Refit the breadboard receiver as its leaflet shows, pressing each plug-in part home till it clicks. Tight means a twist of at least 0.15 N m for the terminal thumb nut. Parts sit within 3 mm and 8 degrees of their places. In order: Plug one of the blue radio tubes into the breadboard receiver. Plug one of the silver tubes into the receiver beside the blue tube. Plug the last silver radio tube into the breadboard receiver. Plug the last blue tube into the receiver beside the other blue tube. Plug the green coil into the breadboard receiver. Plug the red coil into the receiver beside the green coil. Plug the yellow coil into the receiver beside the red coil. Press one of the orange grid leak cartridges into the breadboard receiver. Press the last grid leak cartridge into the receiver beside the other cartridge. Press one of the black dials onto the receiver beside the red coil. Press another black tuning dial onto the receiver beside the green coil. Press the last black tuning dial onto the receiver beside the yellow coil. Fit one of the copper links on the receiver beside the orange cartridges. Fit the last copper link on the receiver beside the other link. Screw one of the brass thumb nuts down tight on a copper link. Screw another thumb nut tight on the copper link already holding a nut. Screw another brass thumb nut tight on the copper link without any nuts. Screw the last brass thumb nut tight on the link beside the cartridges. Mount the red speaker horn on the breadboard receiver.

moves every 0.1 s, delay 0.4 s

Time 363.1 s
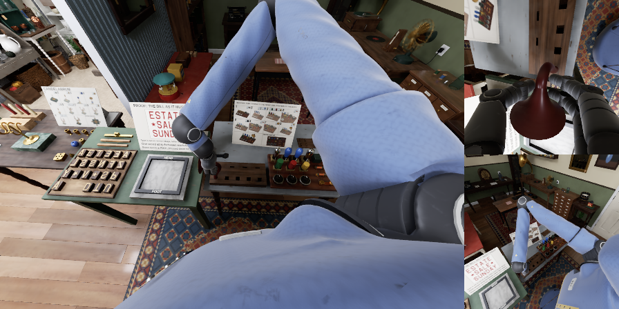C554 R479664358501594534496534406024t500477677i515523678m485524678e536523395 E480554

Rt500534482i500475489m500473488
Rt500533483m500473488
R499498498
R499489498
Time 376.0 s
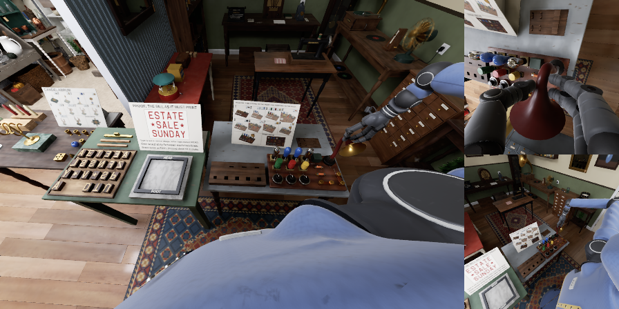C554 R658653391469595501595531502023t500478676i515522678m485524678e693534286 E480554

R508464498i500508500m500506500e499487497
R508463498e497478500
R507465498e496473500
R506470498e496476500
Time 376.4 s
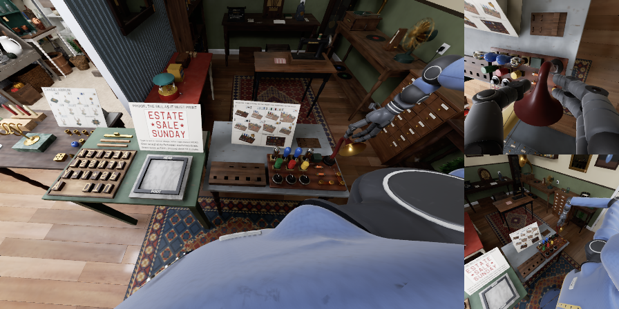C554 R660647391469595501595531502046t500465676i515533678m485534678e693533284 E480554

R504475499500500500500e496479501
R503484499e496484504
R502490499e497489504
Re498495505
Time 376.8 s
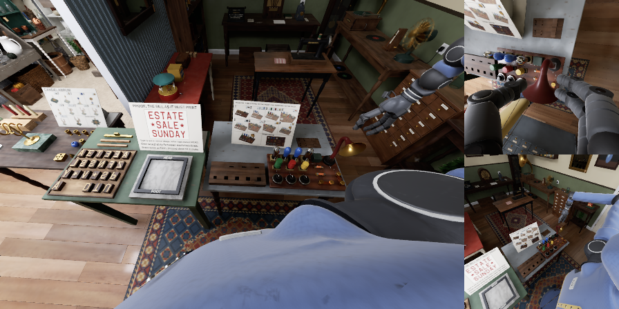C554 R663631391469595501595531502054t500461676i515538678m485538678e692524282 E480554

hold
R499500498
hold
hold
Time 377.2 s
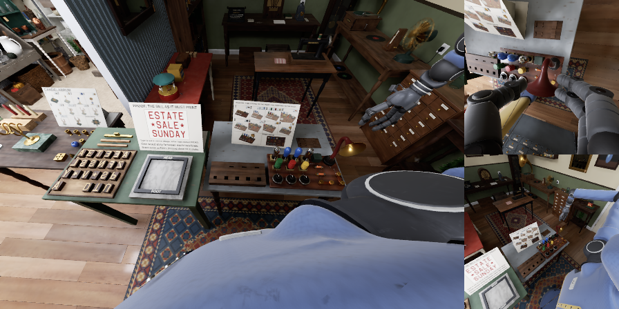C554 R665625391469595501595531502054t500461676i515538678m485538678e691517282 E480554

hold
hold
hold
hold
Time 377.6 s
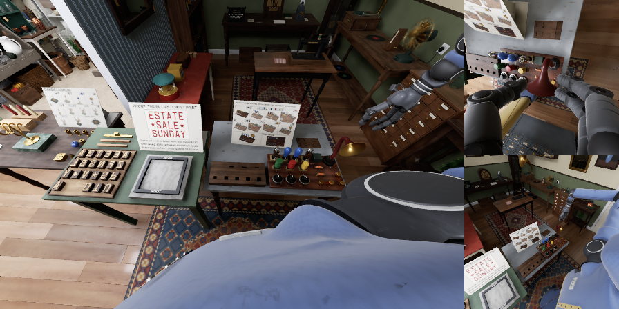C554 R665625391469595501595531502054t500461676i515538678m485538678e690516282 E480554

hold
hold
hold
hold
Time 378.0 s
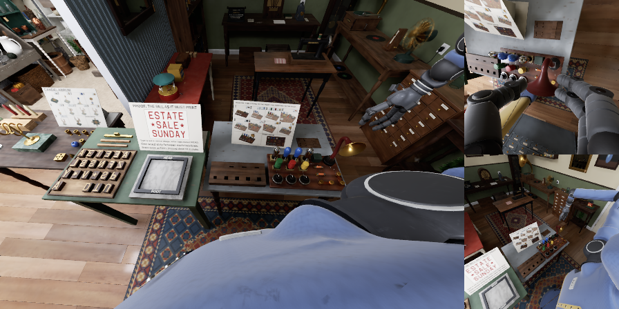C554 R665625391469595501595531502054t500461676i515538678m485538678e690516282 E480554

hold
hold
hold
hold
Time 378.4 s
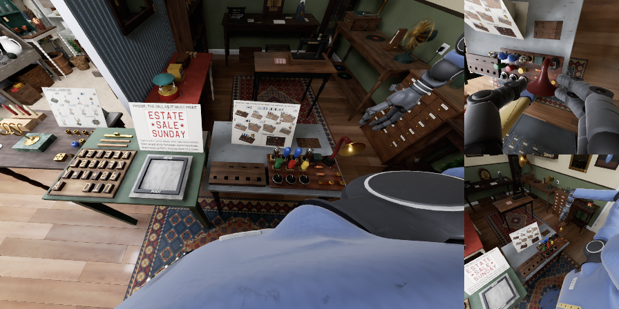C554 R665625391469595501595531502054t500461676i515538678m485538678e690516282 E480554

done
